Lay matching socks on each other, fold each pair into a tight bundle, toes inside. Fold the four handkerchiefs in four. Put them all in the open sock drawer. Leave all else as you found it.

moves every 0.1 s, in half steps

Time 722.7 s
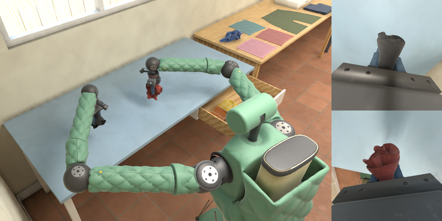C541 R478764608500600500526500596027e603726620 L399762533500600499442499419030e413720408

R578494540500490500500 L581494543500502500500e498482548
R575492539500490500500 L578492543e497484551
R577494538500490500500 L579494541500502500500e497486554
R576494537499490498500 L578494540500502500500e499484552
R576494537500490497500 L580494538e500484554
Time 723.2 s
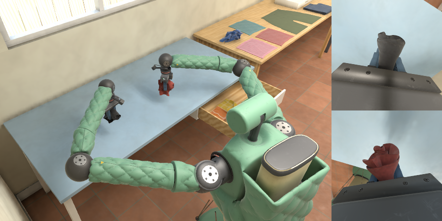C541 R498763618500600500518500598027e623727625 L419761544499600499440499420030e413715418

R576492537502490499500 L581494540502502499500e501486558
R576492537500490500500 L581494540e502484560
R579494537500490500500 L580494538500502500500e503484562
R579496537500492500500 L581494540e504484566
R579496537500492500500 L580496538499502498500e506486567
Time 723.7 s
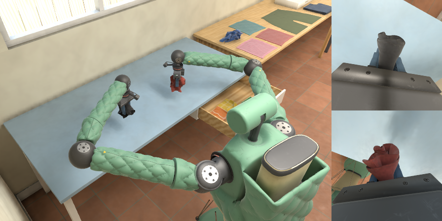C541 R515762627500600501510499600027e642729627 L437761553499600499439499421030e414710430

R579494537500490500500 L583496539e508480568
R580494536500490500500 L583496536500502500500
R580494536500490500500 L583494536
R579496534499490498500 L583496536500502500500
R580496536499490498500 L583496536e515484573
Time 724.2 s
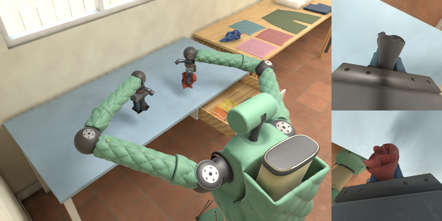C541 R535762636500600501501499600027e661731627 L458761563499600499438499421030e417705445

R582496534500490500500 L582498534502502499500e519480572
R576496531500490500500 L579496531502502499500
R551496518 L552496520
L521496506
hold
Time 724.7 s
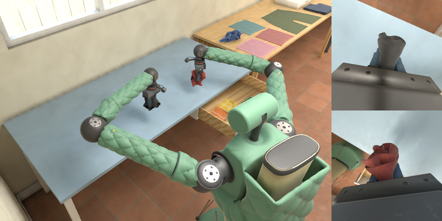C541 R552762643500600500494500600027e673732625 L475760571500600499437499422030e420701456

hold
R500496497
hold
hold
L500496497
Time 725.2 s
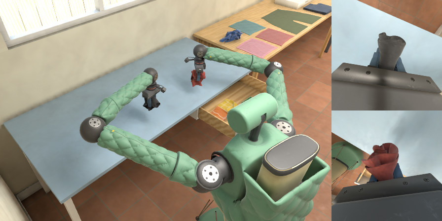C541 R551762643501600500495500600027e674732625 L475760571500600499437500422030e420701456

hold
hold
hold
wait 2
R533498512500494500500 L533498509500502500500
R566498524500490500500 L566498521
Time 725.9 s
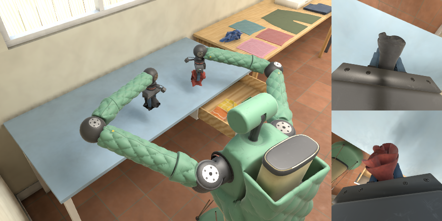C541 R553762644501600500493500600027e675733625 L476760571500600499437500422030e421701458

R585498532501488502500 L588498529e526486577
R584498530501488502500 L589498528500502500500e529484574
R581500527500488500500 L585502526e529488574
R580502526499490498500 L583504523500502500500e531492573
R578500524500490500500 L582504522500502500500e531496573
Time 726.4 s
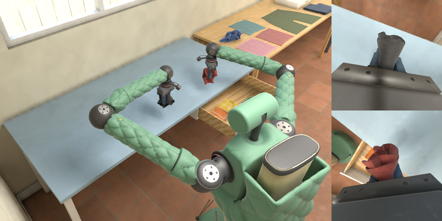C541 R575762652500600500483500599027e694735620 L499761578500600499436499423030e428696474

R578502524500490500500 L583504520e532498572
R581500524500490500500 L585504519e535496572
R577502523502490499500 L582504519500502500500e538494570
R547500514 L552502510e525500547
R515498503 Le510504522
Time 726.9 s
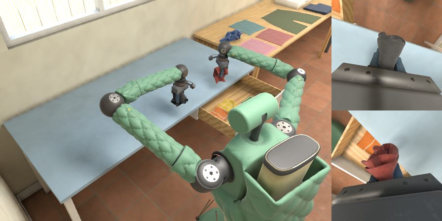C541 R594764658500600501475499597027e708737613 L519763584499600499435498424030e436693489

R496494495499498498500
R496494495 L495498497
R500496497500500500500
hold
hold
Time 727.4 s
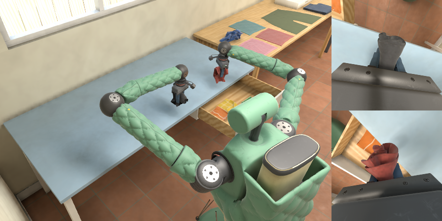C541 R593764658500600500475500597027e708737613 L518763584500600499435499424030e436693489

hold
hold
hold
R500496497
hold
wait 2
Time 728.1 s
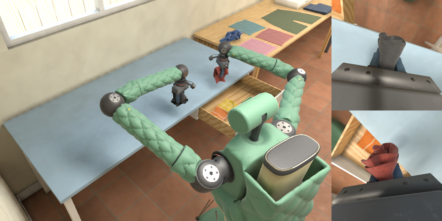C541 R594764658500600500475500597027e708737613 L518763584500600499435499424030e436693489

hold
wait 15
R513496503500498500496 L515498503500500500495
R528498509500494500500 L532498508
R548500518500492500496 L554500516500502500495
R559500522500490500500 L566502519
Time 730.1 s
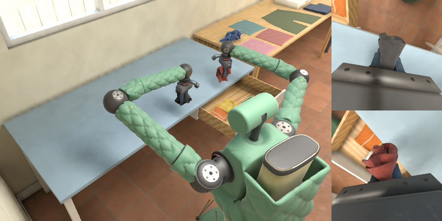C541 R599764660500600500472500596024e712738611 L524763586500600499434499424027e439692494

R566500521500488500500 L573504518502502499500e541498560
R569502522500488500500 L572504516e544496557
R569504522500488500500 L573504513503502500500
R570504520500490500500 L575506514
R570506520500490500500 L575506514502502499500
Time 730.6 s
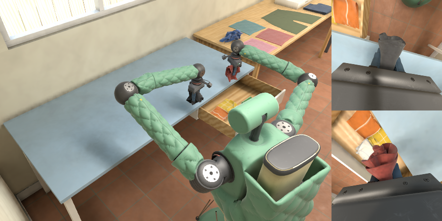C541 R618766667500600500462500592024e723740605 L546765591499600500433499425027e450690507

R570506520500488500500 L573508513
R572506519500488500500e534504475 L571508512502502499500e551504557
R573506518502488499500e532502476 L572508509500502500500e552502555
R572508516502490499500 L570508508500502500500e554504554
R572512516500490500500 L572512506e553510553
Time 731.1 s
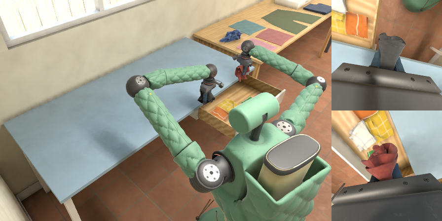C541 R636769672500600500454500589024e734742597 L563768594500600500432500426027e463689519

R569514516500490500500 L572514506502502499500e554512551
R572514516500490500500 L570512508e554514551
R571512515500490500500 L569512506500502500500e556514550
R573514513502490499500 L568514504500504500500e556516550
R570516513502488499500 L567518503e556518547
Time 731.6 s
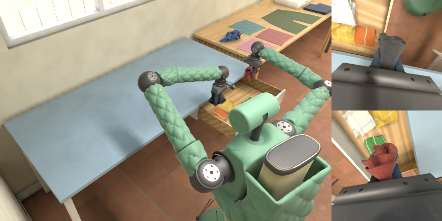C541 R657774677500600500445500584024e742744589 L583773596500600500431500428027e476690530

R570518513500488500500 L567518503e558518546
R568524512500490500500 L565522501e555520543
R567526510500490500500 L564524503500502500500e555522543
R567532510502490499500 L562530501e558526543
R562534509502490499500 L558534502500502500500e555528540
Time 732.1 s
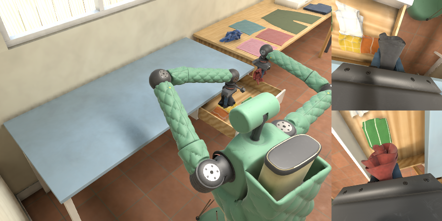C541 R672781680500600500438500579024e750745581 L598779597499600500430499428027e489693539

R563540508500490500500 L557540500502502499500e554530539
R559542506500492500500 L554542500502502499500e550532537
R555548504500492500500 L550546498e550536537
R551550505502490499500 L544548498500502500500e548538534
R538542503500492500500 L534540498e537534527
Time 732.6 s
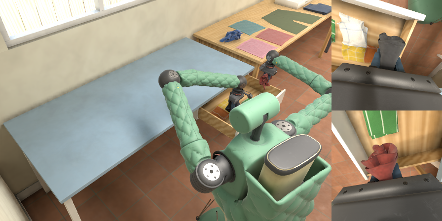C541 R689795682500600500431500573024e755746575 L613792598500600500429500429027e501699547

R526530500500494500500 L523530497e528530521
R512512498 L510514497502502499500e517520515
hold
hold
hold
hold
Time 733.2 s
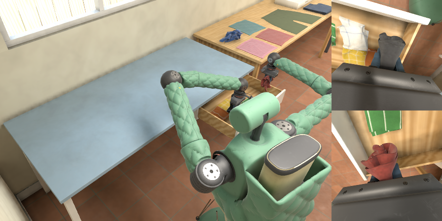C541 R691798682500600500430500572024e756746573 L615796597500600500428500430027e504701549

hold
R497496497
R496494495 L497498497
hold
hold
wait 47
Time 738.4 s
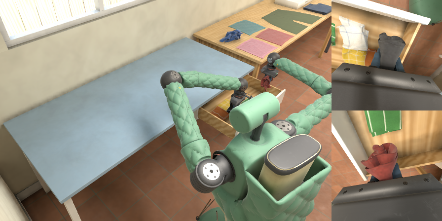C541 R691798682500600500430500572024e756746573 L615796597500600500428500430027e504701549

R497502497 L499504498
R497510497 L499514498
R499522496 L500526500
R500528497 L500532500
R500532497 L500536500
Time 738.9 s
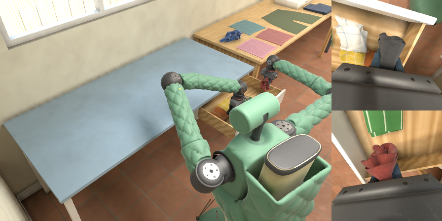C541 R691804682500600500430500572024e756747573 L615802598500600500428500430027e504704550

R497530497 L500536500
R499532496 L500538500e517530515
R499530496 L501536502500500500500e516528513
R499530498 L500536500e517530515
R499530498 L500538500
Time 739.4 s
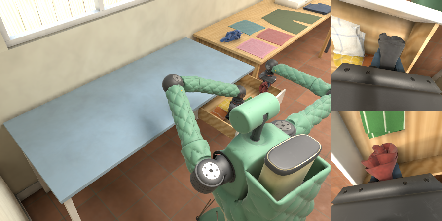C541 R690813682500600500430500572024e756748573 L615812599500600500429500430027e506709552

R497530497 L500538500
R499530496 L502538499
R499530498 L502536499
R500530500 L502536499
R497530500 L501536502e517530512
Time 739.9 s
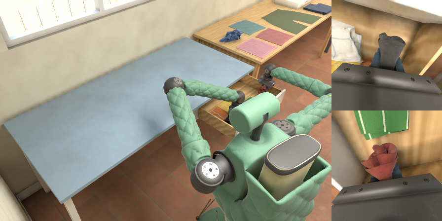C541 R690822682500600500430500572024e755748574 L615823599500600500429500430027e508716554

R494530502 L503536500
R489526509 L507530505
R484524515 L512524508
R478522518 L514520514
R478522518 L517518515
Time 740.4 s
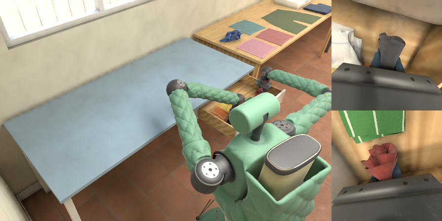C541 R686830686500600500430500572024e752750578 L618831602500600500429500430027e511721557

R484516515 L514512512
R488512510 L512508508
R493504503 L504502505
R497498500
hold
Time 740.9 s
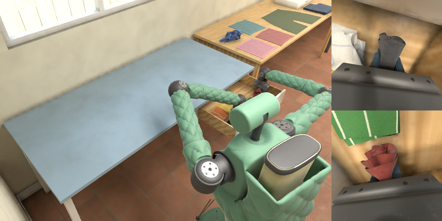C541 R684832688500600500430500572024e749751581 L620833604500600500429500430027e514724558

hold
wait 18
R500496497500500500507 L500498497500500500506
hold
hold
R499496498500500500497
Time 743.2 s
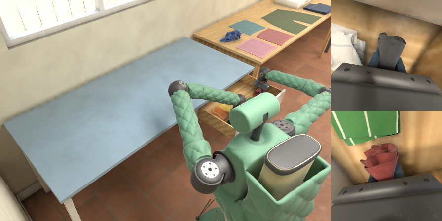C541 R685832688500600500430500572031e749751581 L620833604500600500429500430033e514724558

hold
hold
R500496497502500499509 L499496498500500500507
hold
R502496496500500500508 L497496497500500500508
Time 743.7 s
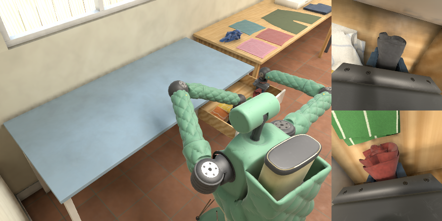C541 R685832688501600500431500572044e749751581 L620833604500600500429500430048e514724558

R502496493 L495496494
R502494493501500502507 L495496494500500500507
R503494495 L495496494
R503496495500500500508 L498498494500500500507
R502496493 L496498495
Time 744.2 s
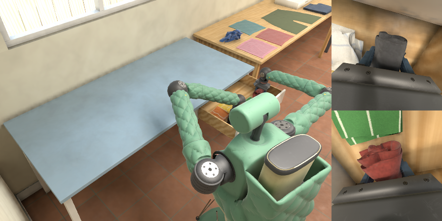C541 R685832687500600500431500572060e750751580 L619833603500600500429500430062e513724558

R502496493500498500507 L496498495500500500507
R503496495 L495496494
R503496495500500500507 L497496493502500499507
R502496493 L496496495
R502496493500500500507 L496498495500500500508
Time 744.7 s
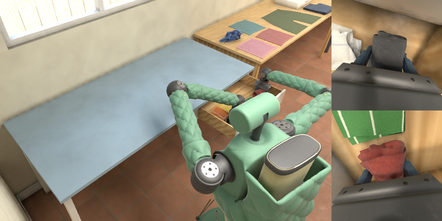C541 R686832686500600500430500572080e751750579 L618833602501600500429500430084e512723557

R503496495 L497498493e511506504
R503496495500500500508 L497496493500500500507
R503494495 L496496495
R502494493 L496496495
R503496495 L497498493
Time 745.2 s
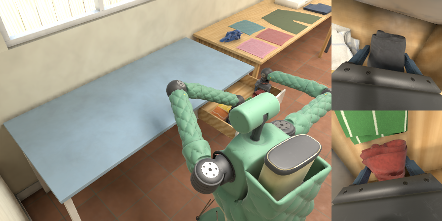C541 R687832685500600500430500572089e752750579 L617833601500600500429500430091e511722557

R503496495 L497496493
hold
hold
R500496497 L499498498
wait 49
R499496498502500499504 L499496498501500502503
hold
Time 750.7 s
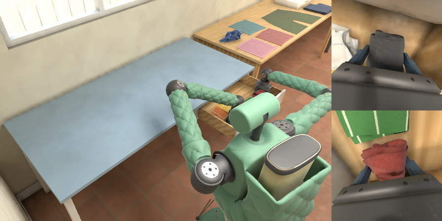C541 R688832685500600500430500572092e752750578 L617833601500600500429500430091e511722557

R500494497500500500511 L500496497500500500510
R500492497 L500494497
R500486497500500500505 L500486497500500500503
R499474498 L499474498
R500460497 L499464498
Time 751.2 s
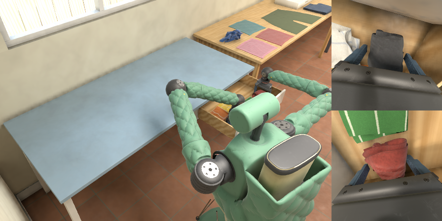C541 R688829685500600500430500572105e752750578 L617830601500600500429500430104e511721556

R499452498 L499456498
R499450498 L500450497e503484497
R497450497 L500448497e502480496
R497446497 L499448498e502482496
R499448498 L497452497
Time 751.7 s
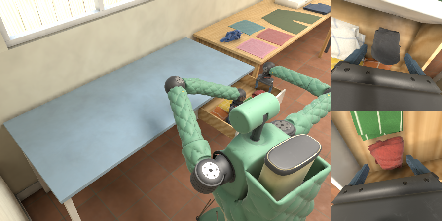C541 R688817684500600500430500572105e753749576 L617818601500600500429500430104e509714554

R499448498 L500450497
R500450497 L500450497
R499450496500500500503 L500450497500500500503
R496450495 L497450500
R492450493 L496450501e502484496
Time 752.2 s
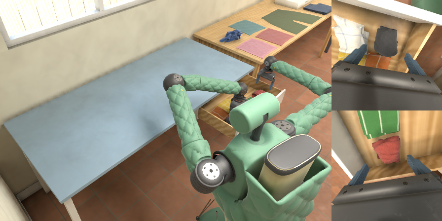C541 R687805684500600500430500572108e754748576 L616806601500600500429500430107e507708552

R488450492 L494452502e502484496
R483450488 L494452502
R480454488 L494456505
R479456486 L492456506
R477456485 L492456506
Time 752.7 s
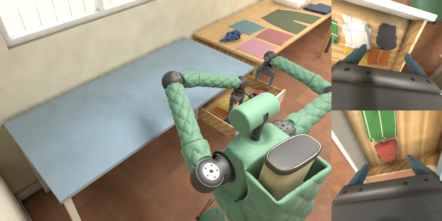C541 R683795682500600500430500572108e753747576 L615795602500600500429500430107e505703550

R476456483 L491456505
R476456483 L492458506
R476456483 L491458508502500499503e503490497
R476458483 L491458508
R477460485 L491460505500500500500
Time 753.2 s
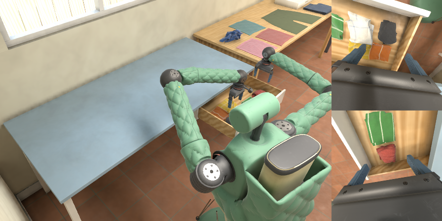C541 R677784678500600500430500571108e752746578 L613784605500600500429500430110e503698547

R482468487 L493468503
R487476490 L497478503
L497488500
hold
hold
L500496497
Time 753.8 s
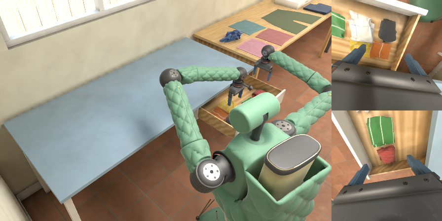C541 R675781677500600500430500572108e752746579 L612781606500600500429500430110e503697547

R498490494 L496492495
R491478489 L488480492500502500500
R484464480500502500500 L475466484500504500500
R473450470500504500500 L459450474500504500500
R466444464 L446444469500506500500e456478471
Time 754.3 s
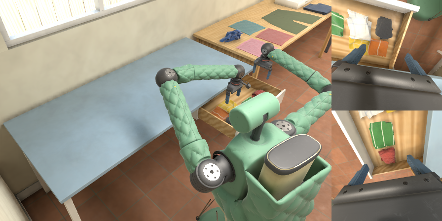C541 R671773673500600500431500573108e751745579 L606773602500600500427500432110e497694543

R461446462500502500500 L440446466500506500500
R461448462500502500500e488490514 L435450467500506500500e473494483
R463452463500504500500 L435456467500504500500e448490467
R460452460 L434458466500504500500e444488463
R459458459500502500500 L433458464500504500500e446490461
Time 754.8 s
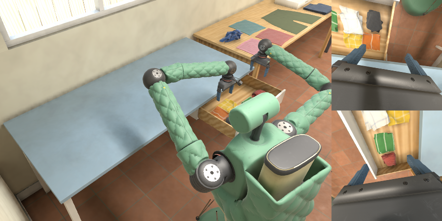C541 R661762664500600500433500574108e750743581 L589762594500600500424500435110e482687532

R460462460500504500500 L430462464500506500500e445496460
R461464462 L430466464500506500500
R460466463500504500500 L426468465500506500500
R460470463500504500500 L426470465500506500500
R461472465498504501500 L428474465500506500500e448504457
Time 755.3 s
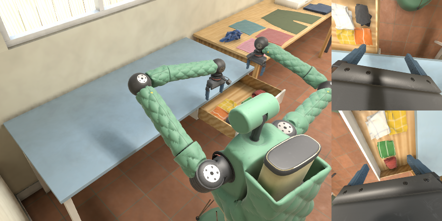C541 R651754655500600500436500577108e747741584 L570754586501600501420501439110e465686519

R461474465498504501500 L427474464498506501500e448502455
R461476465500504500500 L426476465498506501500e450506453
R461476465 L424476466500506500500e451510452
R461476465500502500500 L424478466500506500500
R461476465500504500500 L423478465500506500500
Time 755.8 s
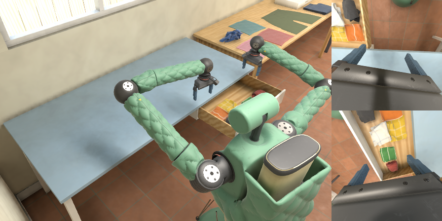C541 R641748646500600500438500578108e743739588 L551749578500600500417500444110e451686504

R460480463500504500500 L423480465
R460482466 L426482465501504502500e456512445
R465482469500502500500 L430482467501504502500e461510449
R471486474500502500500 L443486474498504501500e469512461
R479488481 L461490483e480512478
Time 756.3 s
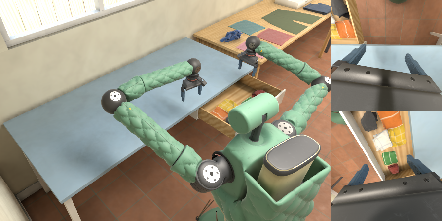C541 R632745639500600501440500580108e739738592 L535745571500600500415500447110e439688489

R490494490498502501500 L481496489500502500500
hold
hold
hold
hold
hold
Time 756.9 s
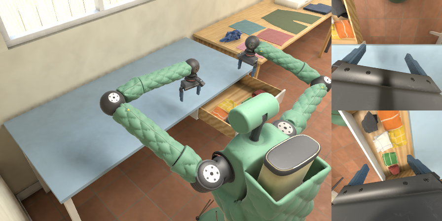C541 R631745639500600500440500580108e738737593 L533745570500600500415500447110e437689487

hold
hold
hold
hold
hold
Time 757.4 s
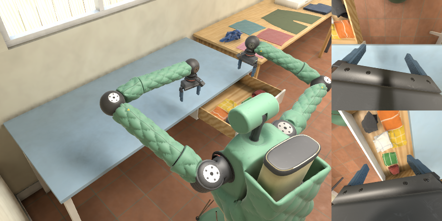C541 R631745639500600500440500580108e738737593 L533745570500600500415500447110e437689487

hold
hold
hold
hold
hold
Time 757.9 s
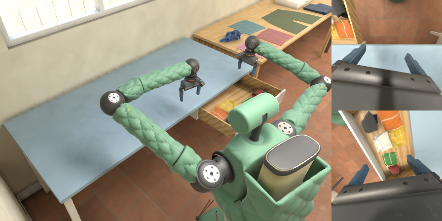C541 R631745639500600500440500580108e738737593 L533745570500600500415500447110e437689487

done
